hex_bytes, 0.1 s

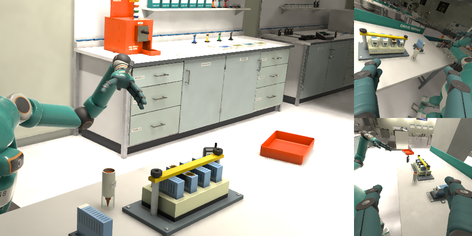R -452 363 1101, 80 34 49, 55 -12 -82, 126, tips 0 -75 146, 12 74 147, -12 74 147. L -155 433 1593, 13 33 -93, -92 -32 -24, 126, tips 0 75 145, 12 -74 147, -12 -74 147. Base. Camera 676, 2 30 95, 100 -7 0

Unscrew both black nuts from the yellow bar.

81681580F80D7DC80600080080080080080080080080080080F7EE8077FE7EE7EB000800800800800800800800800800800800800
